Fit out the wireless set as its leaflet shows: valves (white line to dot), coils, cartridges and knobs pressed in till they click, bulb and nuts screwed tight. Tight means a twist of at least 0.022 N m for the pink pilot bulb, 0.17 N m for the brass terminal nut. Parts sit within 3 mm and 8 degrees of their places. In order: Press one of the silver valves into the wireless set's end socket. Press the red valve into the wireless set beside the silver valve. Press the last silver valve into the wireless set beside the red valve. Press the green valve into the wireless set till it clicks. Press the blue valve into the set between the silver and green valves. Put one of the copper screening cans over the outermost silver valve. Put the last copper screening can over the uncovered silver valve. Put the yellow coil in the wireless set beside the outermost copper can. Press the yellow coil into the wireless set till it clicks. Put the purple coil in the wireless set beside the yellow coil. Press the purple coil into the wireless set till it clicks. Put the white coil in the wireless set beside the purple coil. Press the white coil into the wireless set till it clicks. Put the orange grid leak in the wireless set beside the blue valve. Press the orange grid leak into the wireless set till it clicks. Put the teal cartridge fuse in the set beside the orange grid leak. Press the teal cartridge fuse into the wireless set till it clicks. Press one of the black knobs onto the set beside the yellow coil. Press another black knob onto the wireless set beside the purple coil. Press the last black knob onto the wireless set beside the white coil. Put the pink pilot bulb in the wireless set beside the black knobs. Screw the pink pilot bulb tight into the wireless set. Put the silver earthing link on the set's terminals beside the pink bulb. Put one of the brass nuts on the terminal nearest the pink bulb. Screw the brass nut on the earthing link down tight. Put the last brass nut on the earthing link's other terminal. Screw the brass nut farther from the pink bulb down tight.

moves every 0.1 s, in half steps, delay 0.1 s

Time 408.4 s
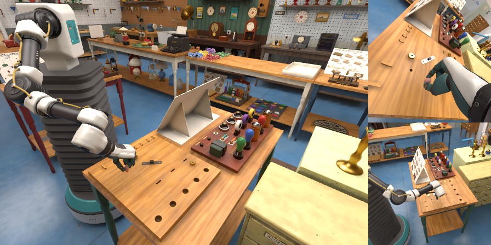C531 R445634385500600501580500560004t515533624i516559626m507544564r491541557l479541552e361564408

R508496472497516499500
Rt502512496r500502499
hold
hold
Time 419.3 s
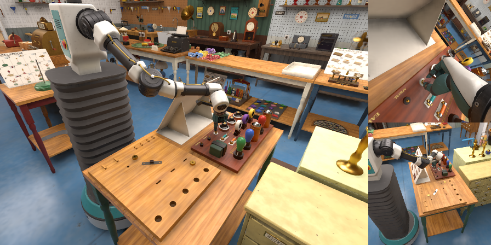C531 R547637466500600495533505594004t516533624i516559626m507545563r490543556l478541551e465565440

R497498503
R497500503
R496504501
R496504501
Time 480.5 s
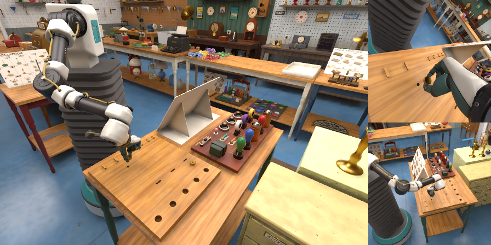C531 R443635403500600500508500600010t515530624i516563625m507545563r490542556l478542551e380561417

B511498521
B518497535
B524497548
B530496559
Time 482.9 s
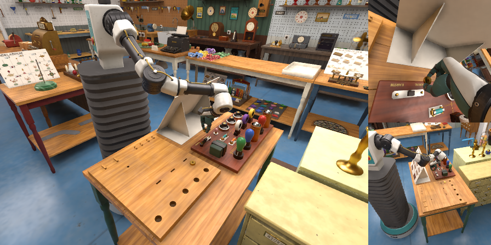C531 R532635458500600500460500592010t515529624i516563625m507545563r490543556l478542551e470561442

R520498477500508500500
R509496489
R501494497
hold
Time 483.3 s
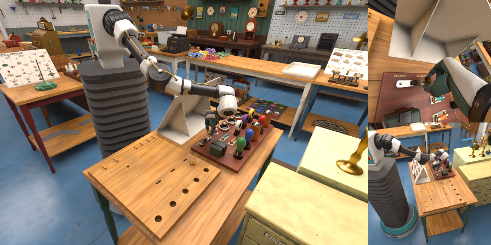C531 R536635453500600501465499594010t515529624i516563625m507545563r490543556l478542551e475561446

hold
hold
hold
R499498503
R496500501
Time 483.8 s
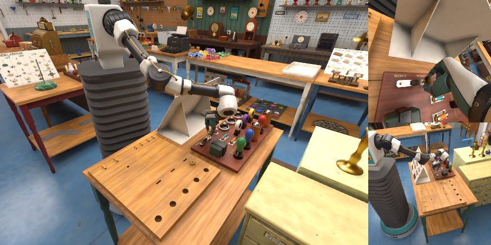C531 R536635452500600500465500594010t515529624i516563625m507545563r490543556l478542551e475561446

R496504501
R496506501
R497506503
R495504504
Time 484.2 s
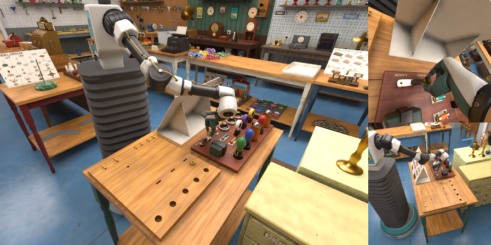C531 R536636452500600500465500594010t515529624i516563625m507545563r490543556l478542551e475562447

R494504502
R496504501
R499504503
R497502503
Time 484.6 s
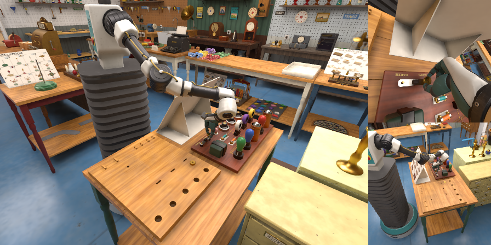C531 R536638452500600500465500594010t515529624i516563625m507545563r490543556l478542551e476562448

R496504501
R496504501
hold
R496500501
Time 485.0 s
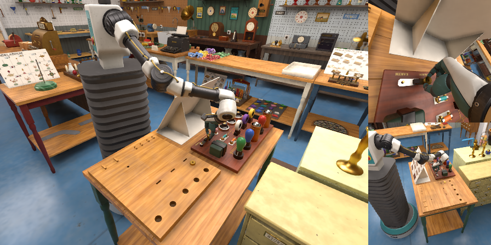C531 R536640452500600500465500594009t515530624i515563625m507545563r490543556l478542551e477563450

R496496501
hold
hold
hold
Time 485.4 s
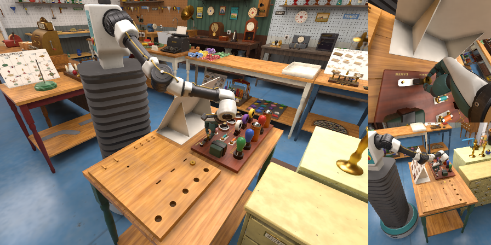C531 R536640452500600500465500594009t515530624i515563625m507545563r490543556l478542551e477563450

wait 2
Rt501507498i501493498m500500501r500500501l500500501
Rt500496500i500504500m500500502r500499502
Rt499495500i501505500m500500503r500499502l500499502
Rt494497500i506503500r500499502l501499502
Rt488502500i511498500m500500502r500500502
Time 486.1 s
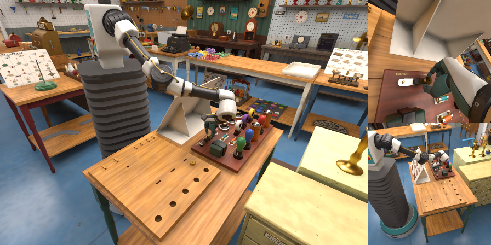C531 R536640452500600500465500594015t514526624i516567625m507545565r490542558l478541553e477563450

Rt486506500i513494500m500500502l501500502
Rt491508500i509493500r500500501
Rt499509500i502492499r500500501
Rt506511499i495489498m500500501
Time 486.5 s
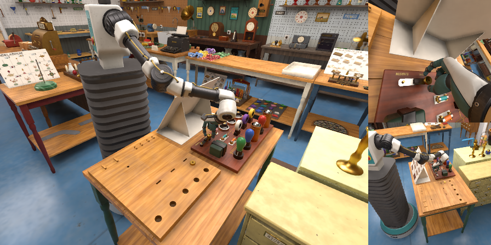C531 R536640452500600500465500594006t500533624i531561625m507545567r490542560l479541555e476563450

Rt510512498i493488496r500500501l500500501
Rt511508499i495492497
Rt511507499m500500501
Ri495492497
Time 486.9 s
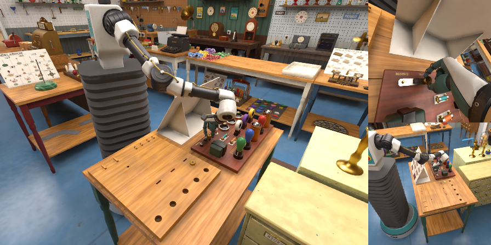C531 R536640452500600500465500594001t503535624i527558625m507545568r490542561l478541555e476563450

Rt511508498i494492497
Rt512509497i494492496
Rt512510496i494491496
Rt512511496i495490496
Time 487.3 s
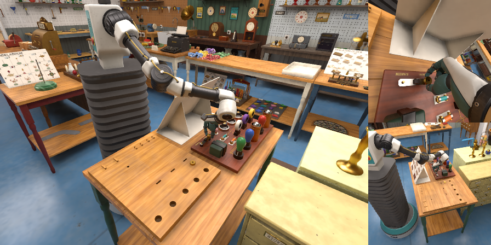C531 R536640452500600500465500594006t507532624i522561625m507545569r490542561l478541556e476563450

Rt511512496i496489496r500500501
Rt509514496
Rt504500500i498501500
Rt503497500i499504500
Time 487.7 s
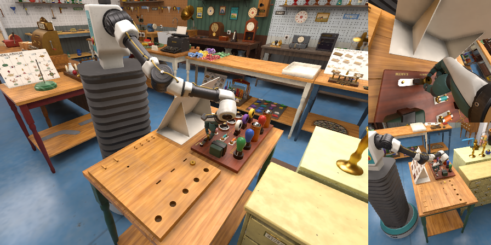C531 R536640452500600500465500594010t515530624i516564625m507545569r490542562l478541556e477563450

Rt501496500i499504500
Rt497497500i503502500
Rt490500500i509499500
Rt485504500i513495500
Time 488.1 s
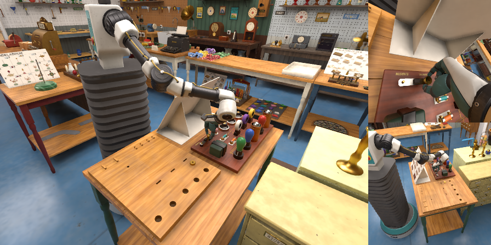C531 R536640452500600500465500594015t514526624i517567625m507545569r490542562l478541556e476563450

Rt486507500i512493500
Rt494508499i506493499
Rt503511499i498491498
Rt509512498i493488496
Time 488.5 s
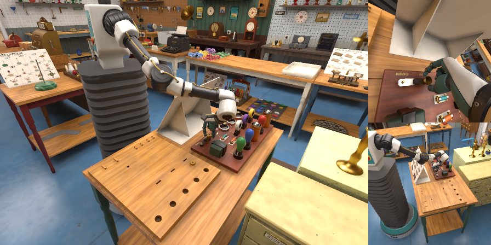C531 R536640452500600500465500594004t500534624i530559625m507545569r490542562l478541556e476563450

Rt511508499i494491497
hold
Rt511508499i496492497
Rt511508498i495492497
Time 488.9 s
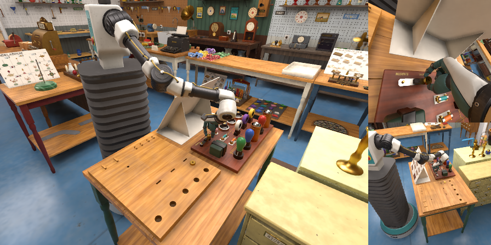C531 R536640452500600500465500594002t503535624i527559625m507545569r490542562l478541556e476563450

Rt512509497i494491496
Rt513509497i494491496
Rt512511496i494490496
Rt511512496i495489496m500500501
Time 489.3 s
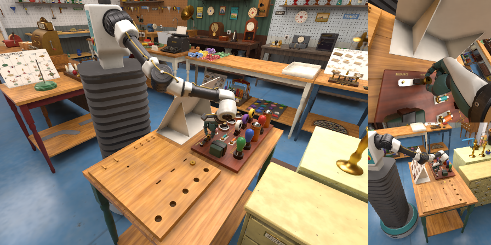C531 R536640452500600500465500594008t509531624i521562625m507545569r490542562l478541556e477563450

Rt510513496
Rt505500500i498500500
Rt503498500i499502500
Rt501496500i499504500
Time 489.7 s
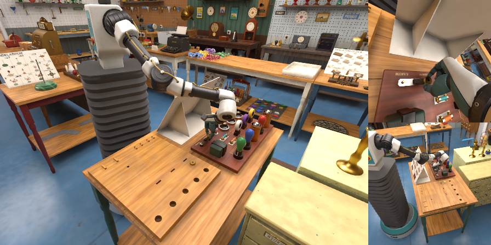C531 R536640452500600500465500594011t516529624i515565625m507545570r490542562l478541556e477563450

Rt499497500i501503500
Rt492499500i506501500
Rt486503500i512497500
Rt485507500i514494500
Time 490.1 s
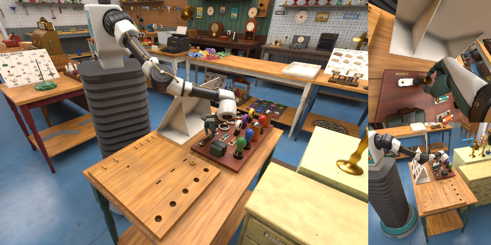C531 R536640452500600500465500594015t511526624i519567625m507545570r490542562l478541556e476563450

Rt491508499i509493499
Rt500509499i501491498
Rt508511498i495489497
Rt510512499i493488497
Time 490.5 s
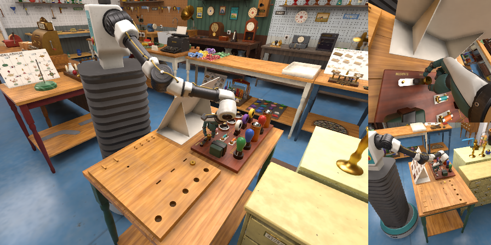C531 R536640452500600500465500594002t501535624i529558624m507545570r490542562l478541556e476563450

Rt511508500i495491498
Rt511507499i495492497
Rt511508498i495492496
Rt512508497i494492496
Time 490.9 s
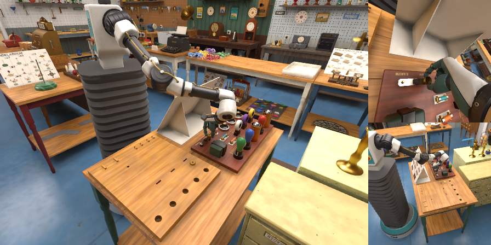C531 R536640452500600500465500594003t503534624i527559625m507545570r490542562l478541556e476563450

Rt512509497i494491496
Rt513510496i494490496
Rt512512496i495489496
Rt510513496
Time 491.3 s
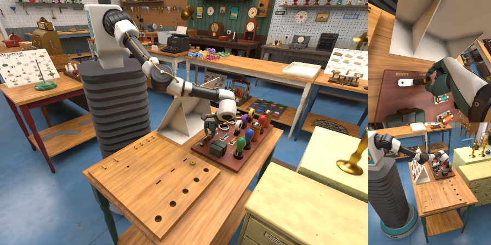C531 R536640452500600500465500594009t510530624i520563625m507545570r490542562l478541556e477563450

Rt508514496i499488496
Rt503499500i498501500
Rt501496500i498504500
hold
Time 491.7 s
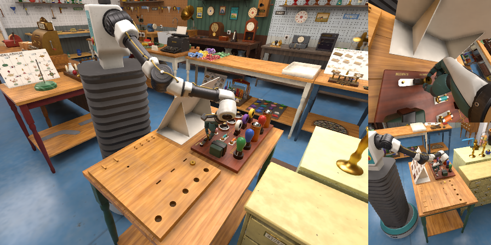C531 R536640452500600500465500594011t516529624i515565625m507545570r490542562l478541556e477563450

Rt495497500i504502500
Rt489501500i510499500
Rt485505500i514495500
Rt488507499i512493499
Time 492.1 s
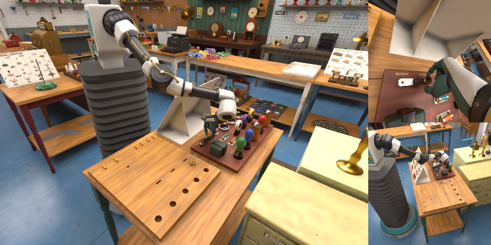C531 R536640452500600500465500594014t508526624i523567625m507545570r490542562l478541556e477563450

Rt496509499i504492499
Rt505511499i497490498
Rt509512499i493488497
Rt511508500
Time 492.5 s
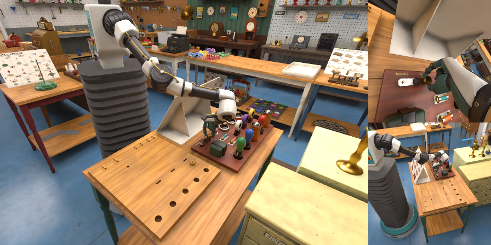C531 R536640452500600500465500594001t501535624i529557624m507545570r490542562l478541556e476563450

Rt511508499i495492497
Ri495492497
Rt511509497i494492496
Rt511510497i494492496
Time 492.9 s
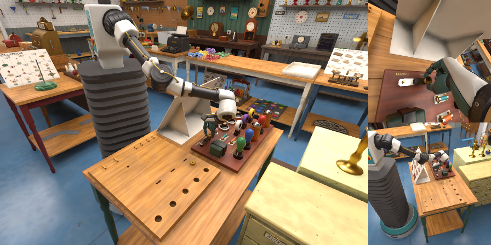C531 R536640452500600500465500594004t505533625i526559625m507545570r490542562l478541556e476563450

Rt512511496i494491496
Rt511512496i495490496
Rt509513496i495489496
Rt507514495
